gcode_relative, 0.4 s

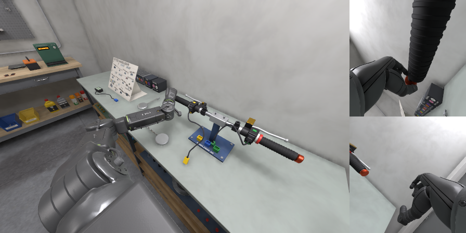R 491 -290 241, 62 16 -77, 74 19 64, 31, tips 12 9 91, 13 69 91, 5 36 62, -8 34 55, -18 32 50. L 582 533 184, 49 75 -45, -62 -6 -78, 15, tips 15 -20 105, 14 -56 105, 5 -37 53, -9 -36 47, -18 -35 43. Base. Head 43 40. Camera 114 59 551, 56 53 -64, 69 -73 0

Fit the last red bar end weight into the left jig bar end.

T1 G91 G1 X0.0 Y0.0 Z0.0 A0.0 B0.0 C0.0 S31.4
T2 G91 G1 X-0.1 Y-2.6 Z-5.5 A1.7 B1.0 C-0.9 S0.6
